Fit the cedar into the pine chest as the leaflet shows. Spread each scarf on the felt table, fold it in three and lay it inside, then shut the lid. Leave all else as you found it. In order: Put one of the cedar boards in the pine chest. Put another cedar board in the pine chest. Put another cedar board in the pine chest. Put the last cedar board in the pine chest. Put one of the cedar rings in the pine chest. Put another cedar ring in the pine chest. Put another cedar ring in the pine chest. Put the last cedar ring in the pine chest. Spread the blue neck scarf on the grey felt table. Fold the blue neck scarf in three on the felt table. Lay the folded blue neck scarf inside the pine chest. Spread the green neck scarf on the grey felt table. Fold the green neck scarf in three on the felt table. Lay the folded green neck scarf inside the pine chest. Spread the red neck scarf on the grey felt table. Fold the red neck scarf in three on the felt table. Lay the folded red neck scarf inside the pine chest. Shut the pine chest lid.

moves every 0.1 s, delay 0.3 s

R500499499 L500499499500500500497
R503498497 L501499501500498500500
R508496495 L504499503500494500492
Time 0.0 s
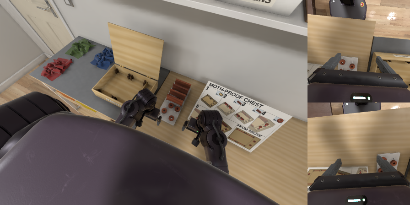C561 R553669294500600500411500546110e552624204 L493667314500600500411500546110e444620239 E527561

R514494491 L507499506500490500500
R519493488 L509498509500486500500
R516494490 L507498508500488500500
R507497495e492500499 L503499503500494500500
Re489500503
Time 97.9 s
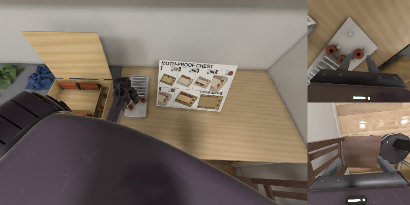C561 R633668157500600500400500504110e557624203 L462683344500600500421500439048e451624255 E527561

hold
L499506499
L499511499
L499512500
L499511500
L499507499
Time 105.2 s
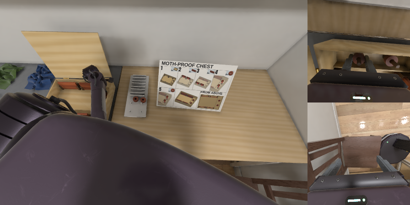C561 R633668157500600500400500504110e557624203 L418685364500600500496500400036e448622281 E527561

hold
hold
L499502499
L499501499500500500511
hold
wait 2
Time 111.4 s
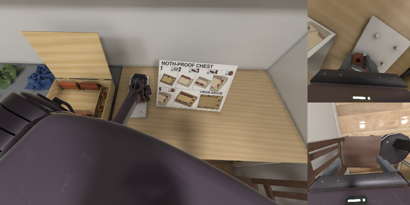C561 R633668157500600500400500504110e557624203 L482690356501600500407500463040e456624270 E527561

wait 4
L499494500
L499487500
L498480499
L498476499
L495475498
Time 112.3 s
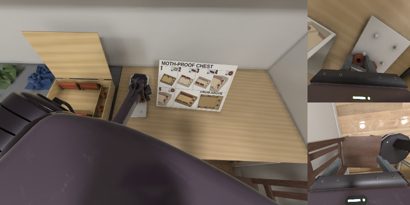C561 R633668157500600500400500504110e557624203 L482689356500600500407500463037e456624270 E527561

L491477497500497500500
L485479496500491500500
L480481495500486500500
L476483494500483500500
L474485493499482500500
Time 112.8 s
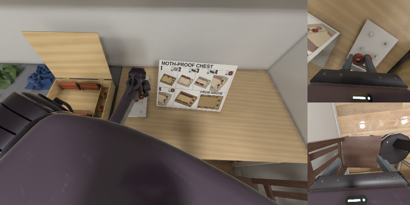C561 R633668157500600500400500504110e557624203 L480677356501600500408501461037e454624269 E527561

L473486493499483500500
L472487493500483500500e494500492
L469489492500482500500e494500490
L466491490500483500500e493500490
L463494490500483501500e493500490
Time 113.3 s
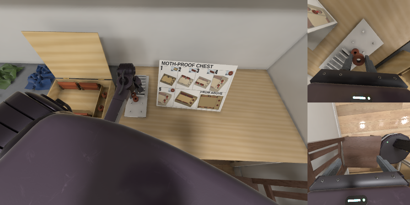C561 R633668157500600500400500504110e557624203 L468667353501600500424500435037e449624265 E527561

L461496490500483501500e494499491
L460496490500483500500
L460497489500483500500
L460497489500482500500
L459496489500482500500
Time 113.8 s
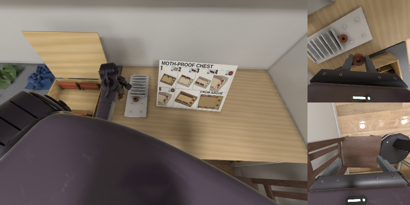C561 R633668157500600500400500504110e557624203 L449663348500600500449500414037e446624260 E527561

L460496490500483500500
L462497490499484501500
L469498492499486501500
L477498494500490500500
L487498497500495500500
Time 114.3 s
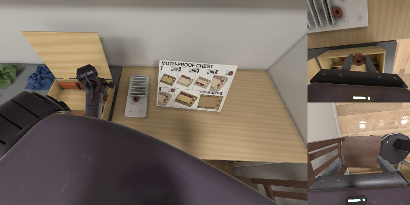C561 R633668157500600500400500504110e557624203 L427661342501600501480501402037e446624257 E527561

L496499498
hold
hold
L500510499
L501519499
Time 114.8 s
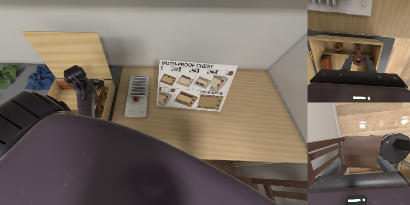C561 R633668157500600500400500504110e557624203 L417660340500600500496500400037e444624257 E527561

L500522500
L500522500
L499519499
L499514499
L500510499
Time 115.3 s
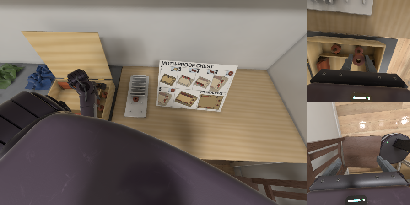C561 R633668157500600500400500504110e557624203 L418667340500600500496500400037e447624257 E527561

L500508499
L499506500
L499505500
L499503499
hold
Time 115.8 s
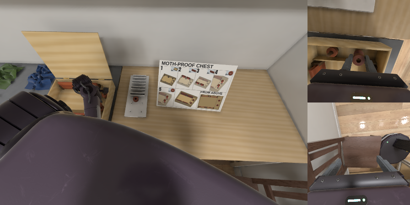C561 R633668157500600500400500504110e557624203 L418675340500600500496500400037e450624257 E527561

hold
L499504499
L499509499
L500512500
L500512500
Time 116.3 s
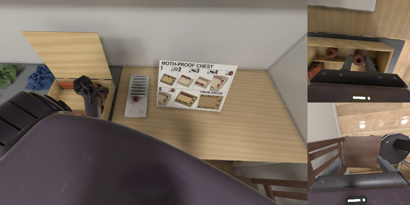C561 R633668157500600500400500504110e557624203 L418676340500600500496500400037e451624257 E527561

L499509499
L499505499
L499503499
L499503499500500500500
hold
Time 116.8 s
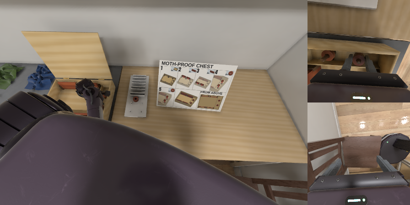C561 R633668157500600500400500504110e557624203 L418682340500600500496500400037e453624258 E527561

hold
L499502499
L499501499500500500511
hold
hold
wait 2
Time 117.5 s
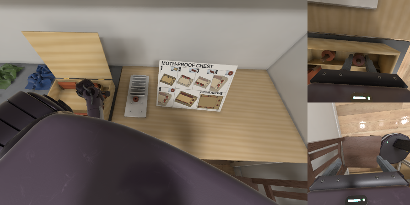C561 R633668158500600500400500504110e557624204 L418682340500600501496501400037e453624258 E527561

L499499499
hold
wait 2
L499493500
L499484500
L500476499
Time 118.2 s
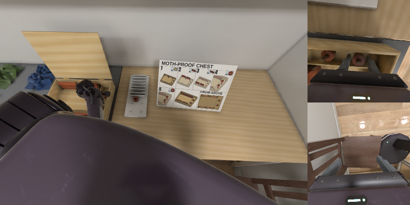C561 R633668157500600500400500504110e557624203 L418682340500600501496501400048e453624258 E527561

L501471500
L505474501499503499500
L510481504499508499500
L515490506500512500500
L519496507500516500500
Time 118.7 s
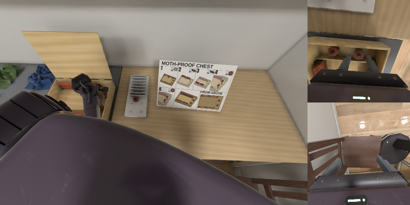C561 R633668157500600500400500504110e557624203 L418671340500600501495501400048e449624257 E527561

L521500507500518500500
L522501508500518500500
L523501508500518499500
L523501508500518499500
L523501509501518500500
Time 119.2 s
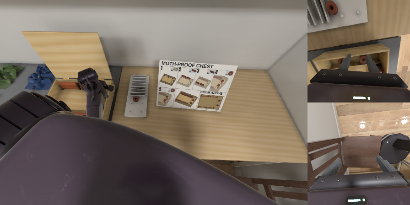C561 R633668157500600500400500504110e557624203 L428667344500600500468500405048e447624257 E527561

L523500509501518500500
L523500508500518500500
L523501508500518500500
L523501508500518499500
L523501509500518499500
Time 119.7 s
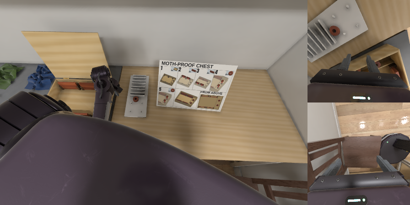C561 R633668157500600500400500504110e557624203 L442668349500600500438500422048e448624259 E527561

L523501508500518500500
L522501508500518500500
L522500508500517499500
L522501508500517499500
L522502508500518500500
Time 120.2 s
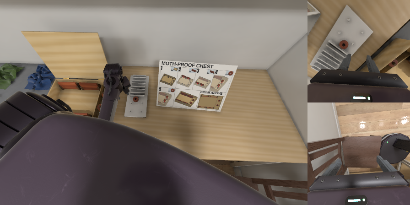C561 R633668157500600500400500504110e557624203 L454669353500600500415500447048e450624264 E527561

L520504508500518500500
L516509506501516499500
L511516504501513499500
L506524502500512500500
L502528501500510500500
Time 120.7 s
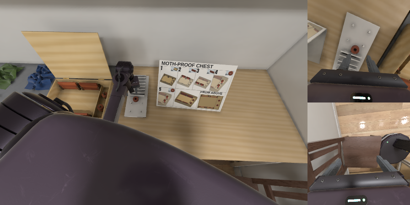C561 R633668157500600500400500504110e557624203 L467671358500600500402500481048e453624269 E527561

L499526500500507500500
L499521499
L499516499501501500500
L499513499
L499510499
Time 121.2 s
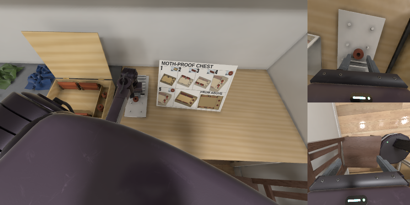C561 R633668157500600500400500504110e557624203 L469683359500600499400500497048e454624270 E527561

L499507500500500499500
L499503500
hold
hold
L499500499500500500460
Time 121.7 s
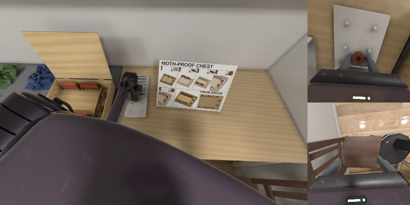C561 R633668157500600500400500504110e557624203 L469690359500600500400500497048e454624270 E527561

L499500499500500500460
L499500500500500500460
hold
hold
L499499500500500500463
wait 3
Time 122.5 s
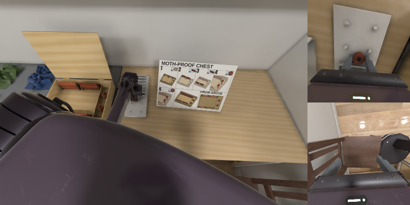C561 R633668157500600500400500504110e557624203 L469690359500600500400500497036e454624271 E527561

hold
hold
L499500499
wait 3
L499493500
L499485500
L498477499
L497473499
L494474500500497500500
L491477500500493500500
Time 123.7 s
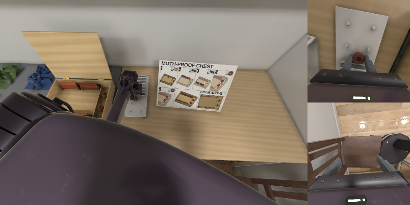C561 R633668157500600500400500504110e557624203 L469685359500600500400500497036e454624270 E527561

L488481501500488500500
L487485501500484500500
L485487501500482500500
L483488501500482500500
L482488501500482500500
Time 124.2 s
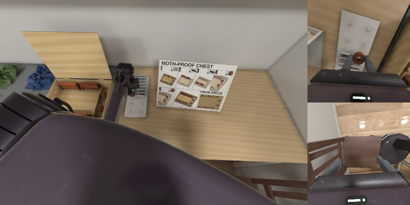C561 R633668157500600500400500504110e557624203 L465673359500600500401500483036e453624270 E527561

L482489502500482500500
L482490502499482500500
L481491502500482500500
L479493502500482500500
L477494501500483500500
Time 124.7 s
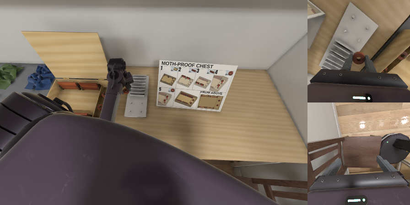C561 R633668157500600500400500504110e557624203 L456666360500600500413500451036e451624271 E527561

L475495502500483500500
L474497502500482500500
L474497502500482500500
L475497502500482500500
L475497502500482500500
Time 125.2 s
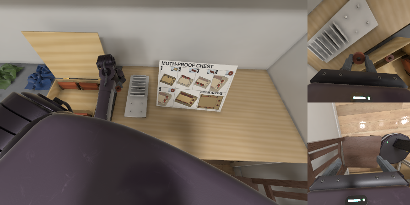C561 R633668157500600500400500504110e557624203 L444663362500600500434500425036e448623273 E527561

L475497502500483501500
L475497502500483501500
L474497502500482500500
L474497502500482500500
L476497502500483500500
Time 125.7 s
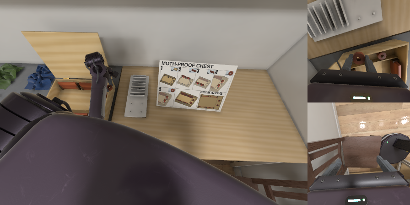C561 R633668157500600500400500504110e557624203 L431662363500600500463500407036e445623276 E527561

L480497502501486500500
L486498501501490500500
L492498500500495500500
hold
hold
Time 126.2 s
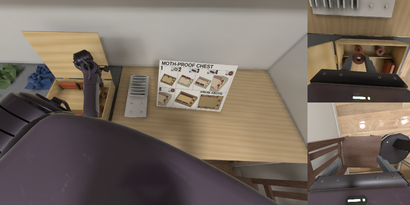C561 R633668157500600500400500504110e557624203 L419661364500600500493500400036e441621280 E527561

hold
L500500499
hold
L500500499
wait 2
L500509499
L499519499
L499522499
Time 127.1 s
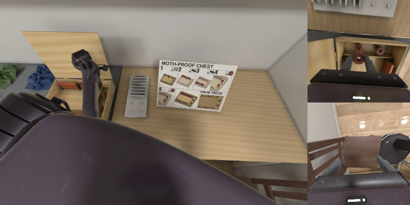C561 R633668157500600500400500504110e557624203 L418660364500600500496500400036e440621280 E527561

L499521499
L500518499
L500514500
L500510500
L499507499
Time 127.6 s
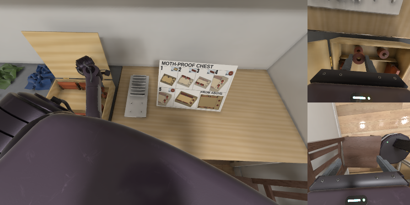C561 R633668157500600500400500504110e557624203 L417671364501600500496500400036e444622280 E527561

L499506499
L500505499
hold
L499501499
hold
